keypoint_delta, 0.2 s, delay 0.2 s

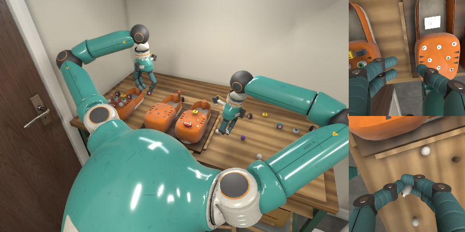R 183 576 627, -8 99 13, 62 -5 79, 0, tips 0 -11 144, 12 -1 143, -12 12 147. L -139 495 827, 0 100 0, 82 0 -58, 30, tips 0 24 145, 12 -23 146, -12 -23 146. Base. Camera 678, -2 62 78, 100 3 0

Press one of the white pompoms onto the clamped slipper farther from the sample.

R518520472465481556466478555t500508496i500499500m500486495 L500500500504500497497500502t500500501i500500499m500500499
